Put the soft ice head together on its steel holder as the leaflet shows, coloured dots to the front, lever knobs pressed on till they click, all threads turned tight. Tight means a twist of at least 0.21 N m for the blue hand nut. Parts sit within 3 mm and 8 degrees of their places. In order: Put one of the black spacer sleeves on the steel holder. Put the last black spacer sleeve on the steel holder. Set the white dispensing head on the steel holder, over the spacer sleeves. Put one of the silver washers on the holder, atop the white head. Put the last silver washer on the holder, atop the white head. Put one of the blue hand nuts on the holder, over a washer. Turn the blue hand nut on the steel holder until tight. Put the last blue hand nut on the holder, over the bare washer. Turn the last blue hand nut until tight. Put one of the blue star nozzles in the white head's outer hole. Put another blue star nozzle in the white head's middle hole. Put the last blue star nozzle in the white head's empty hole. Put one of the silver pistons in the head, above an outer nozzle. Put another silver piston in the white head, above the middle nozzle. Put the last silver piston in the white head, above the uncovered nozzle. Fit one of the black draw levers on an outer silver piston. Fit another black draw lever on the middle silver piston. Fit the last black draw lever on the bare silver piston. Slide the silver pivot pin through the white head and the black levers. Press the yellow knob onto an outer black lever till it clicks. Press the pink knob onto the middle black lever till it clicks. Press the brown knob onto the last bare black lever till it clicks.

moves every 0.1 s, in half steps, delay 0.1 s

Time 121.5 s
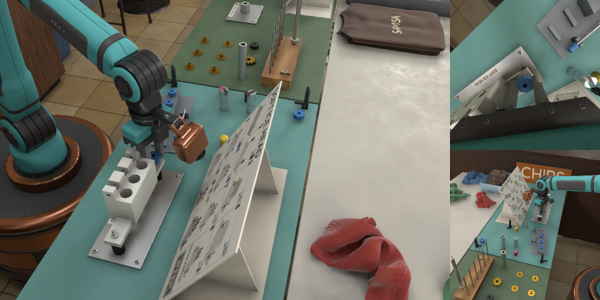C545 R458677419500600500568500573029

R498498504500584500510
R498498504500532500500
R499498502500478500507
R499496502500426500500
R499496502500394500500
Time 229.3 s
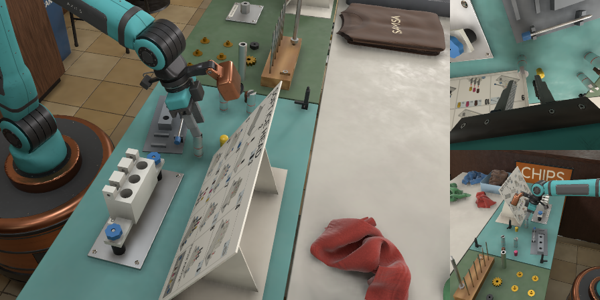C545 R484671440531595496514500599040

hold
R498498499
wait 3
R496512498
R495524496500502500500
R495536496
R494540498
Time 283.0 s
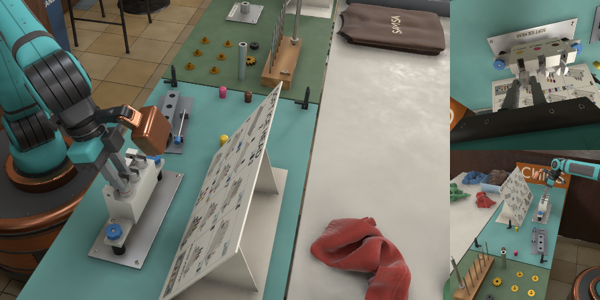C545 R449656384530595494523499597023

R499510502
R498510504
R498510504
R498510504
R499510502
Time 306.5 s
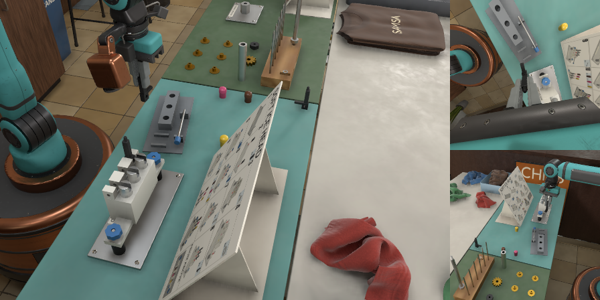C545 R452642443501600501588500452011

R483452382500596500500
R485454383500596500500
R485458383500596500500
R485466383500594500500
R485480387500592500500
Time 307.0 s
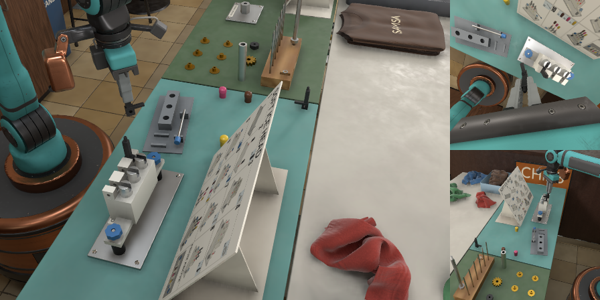C545 R448632418501600500535500406011

R487508399500582500500
R490538417500568500500
R492568442500548500500
R493584466500530500500
R496574485
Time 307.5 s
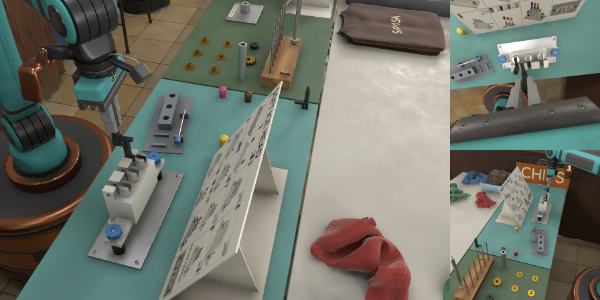C545 R446635397502600500479500402011

R498554495500506500500
R498528499
hold
hold
hold
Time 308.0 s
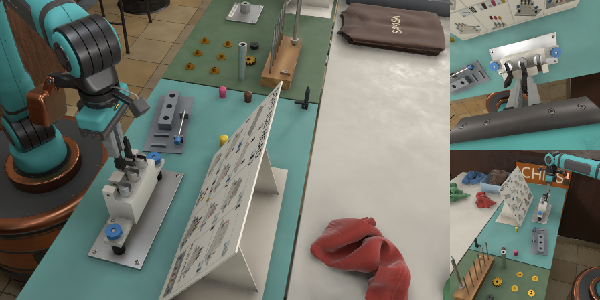C545 R445647395502600500473501404011

hold
hold
R500496504
R499496506
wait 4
R497500501504500495500
R496502498511500489500
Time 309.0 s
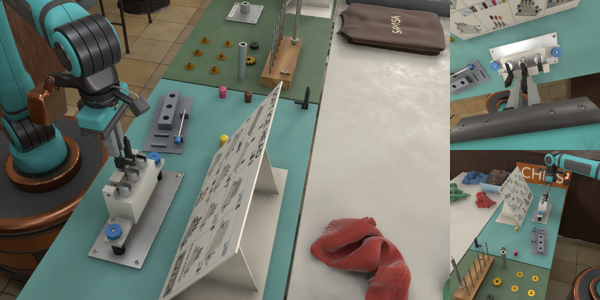C545 R445647396502600500473501404011

R495504496515500485500
R497504497516500483500
R498504499
R497504501
R497502501
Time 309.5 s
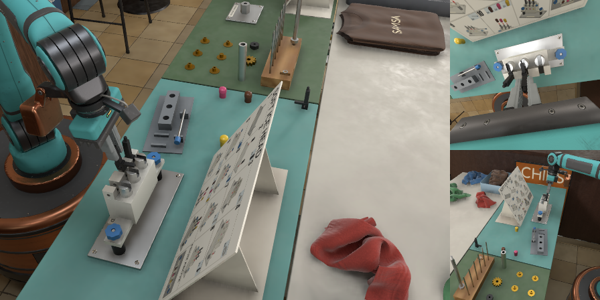C545 R445648395511599509474512404011

R498500499
R498500495
R498502495498500499500
R497502501494502499500
R498502506487502499500
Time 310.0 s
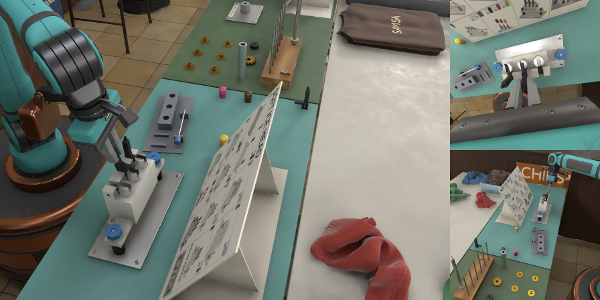C545 R445649394511599510474513404011

R497504507483502499500
R498504510483500499500
R498506510486500498500
R498506510486500496500
R499506508
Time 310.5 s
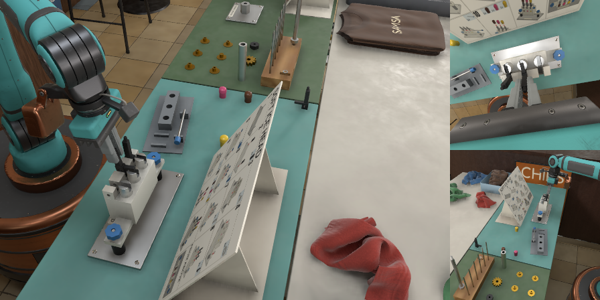C545 R445650395512599500473504404011

R498508506493502495500
R498508504
R497506503499500497500
R494502504
R493500506
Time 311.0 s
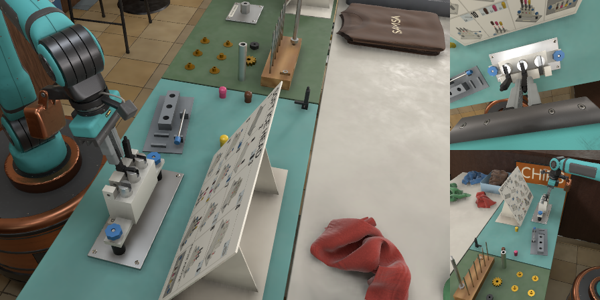C545 R444652396515599496473500404011

R491498505
R491498505
R497500503502500505500
R501502503503500512500
R504504502506500518500
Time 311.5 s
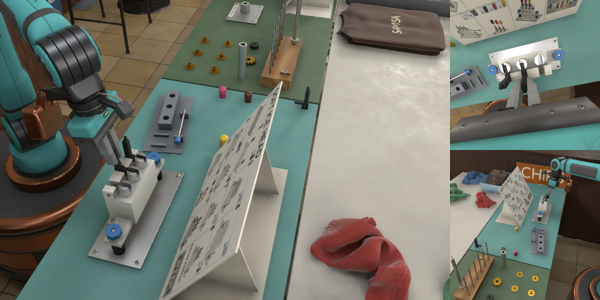C545 R444653396515599495473500404011

R506506501506500518500
R506504501504500515500
R506504501504500515500
hold
hold
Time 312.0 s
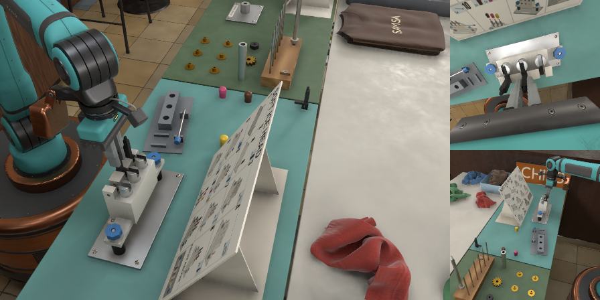C545 R445654395504600499473500404011

R501500503
hold
hold
R501500503500500500515
hold
hold
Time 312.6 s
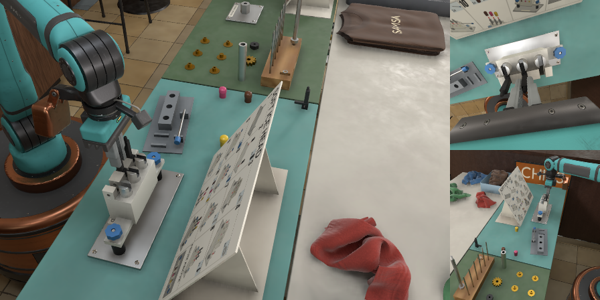C545 R445654395501600500473500404011

hold
hold
hold
R499478502
R500454504
R507430509500496500500
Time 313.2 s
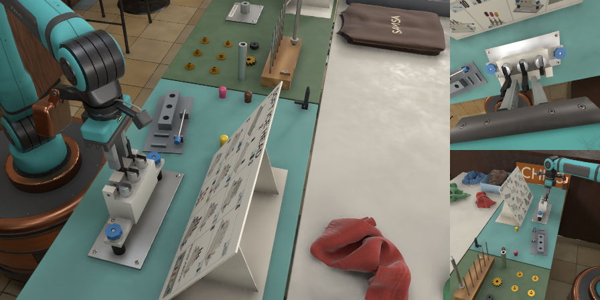C545 R445653395501600500473500404026

R519422521500492500500
R544438540500482500500
R569462562500472500504
R589486577500466500500
R600496586500462500500
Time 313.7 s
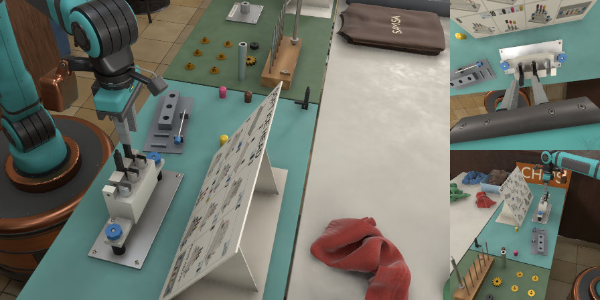C545 R454641402501600500484500401030

R603502590500460500500
R604504592500458500500
R606506593500458500500
R606506593500458500500
R604506592500458500500
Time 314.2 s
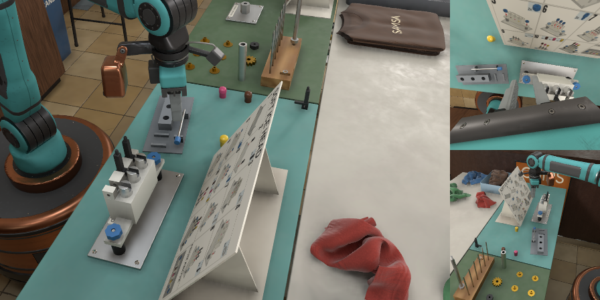C545 R476642420500600499514499401030

R604504592501458498500
R605504590501458498500
R605504590501458498500
R605506590500458500500
R605506590502458501500
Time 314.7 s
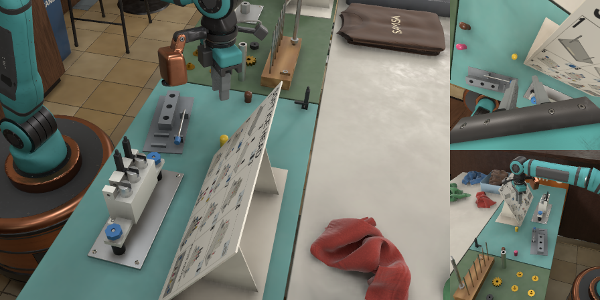C545 R499643439500600499543499410030

R605506590502460501500
R605506590501460498500
R605504590501460498500
R602506591501458498500
R601514589501458498500
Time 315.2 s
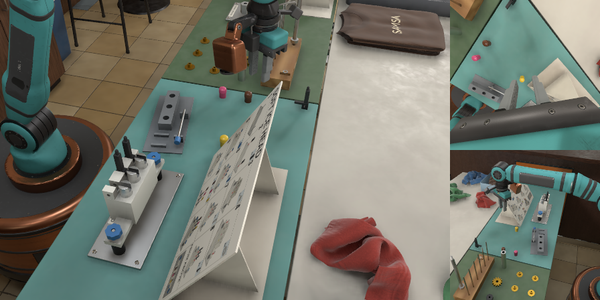C545 R522645458500600499568500427030

R600526586501460498500
R594546581501462498500
R590566575502466501500
R584578573502468501500
R579582569501468498500
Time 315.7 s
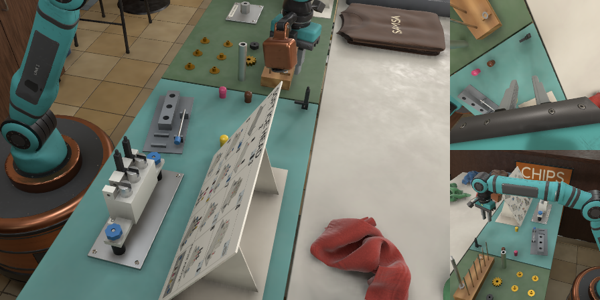C545 R543654475499600500586500449030

R571578563501470498500
R562568554501474498500
R546552539501482498500
R530534526501488498500
R514516513
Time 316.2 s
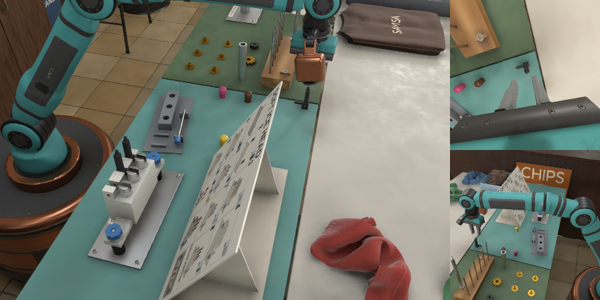C545 R557669487500600500594500467030

R504504506
hold
R498498499
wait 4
R495496496
R496496494
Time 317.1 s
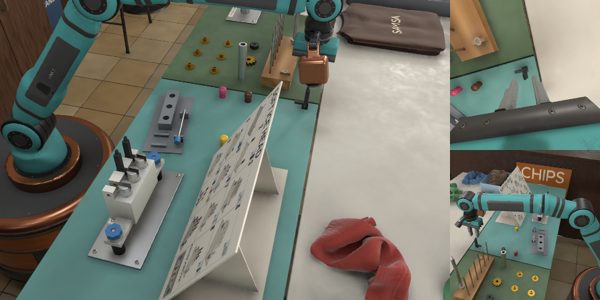C545 R559671488500600500595500468030

hold
hold
hold
R498498499500486500500
R498498499500472500500
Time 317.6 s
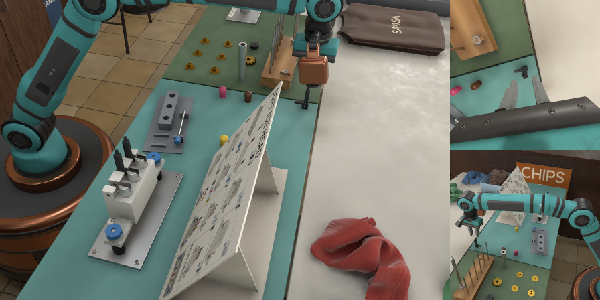C545 R558671487500600500595500469030

R496500498500456500500
R496500498500444500500
R496500498500438500500
R496500498500436500500
R496500498500436500500
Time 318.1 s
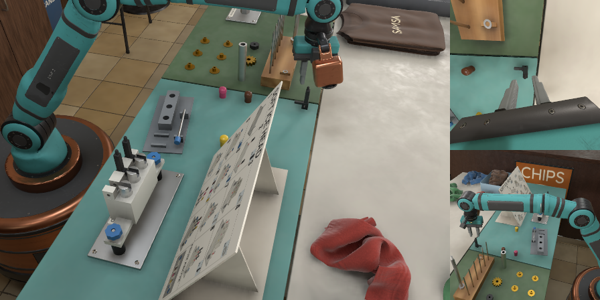C545 R558671487500600500600500504030

R496500498500436500500
R496498498501436498500
R496500498501438498500
R496500498501438498500
R496500498500436500500
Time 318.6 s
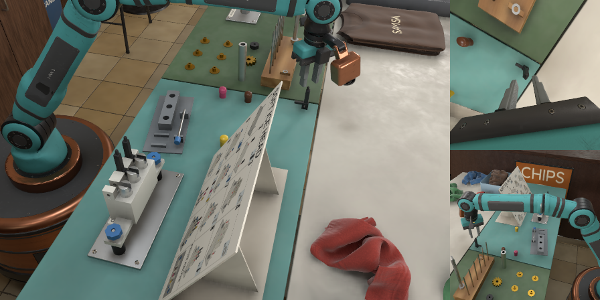C545 R558672487500600500587500549030

R497500497500436500500
R497498497500436500500
R497500497500436500500
R496500498500438500500
R498506499500442500500
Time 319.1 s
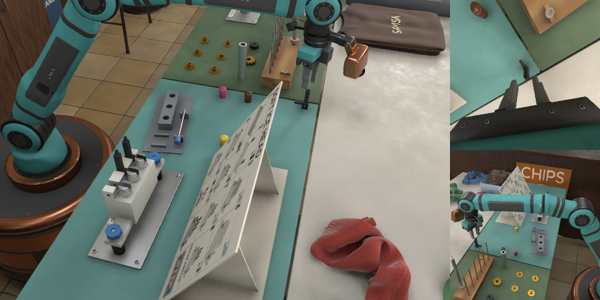C545 R558673487500600500555500584030

R498514499501452498500
R498534499501468498500
R496550498500482500500
R496550498
R498538499
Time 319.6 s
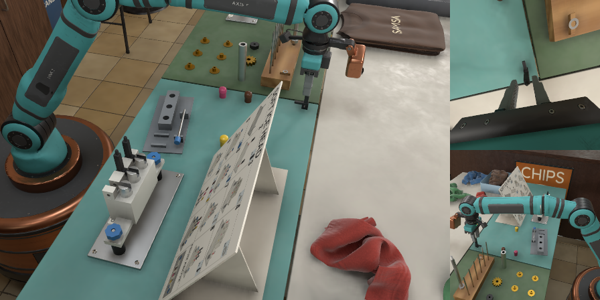C545 R558679487500600500529500596030

R498520499
hold
hold
hold
R496496498501500498470
hold
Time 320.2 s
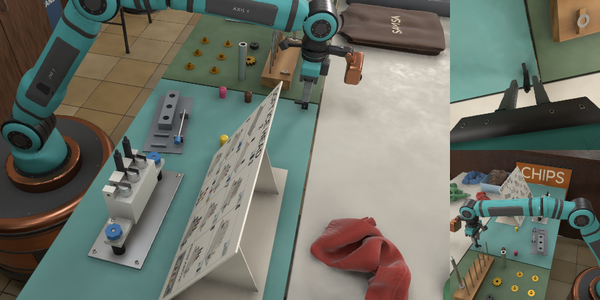C545 R558683487500600500529500596030

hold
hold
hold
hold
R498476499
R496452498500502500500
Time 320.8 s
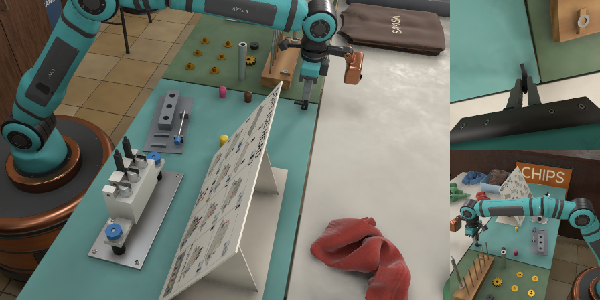C545 R558683487500600500529500596011

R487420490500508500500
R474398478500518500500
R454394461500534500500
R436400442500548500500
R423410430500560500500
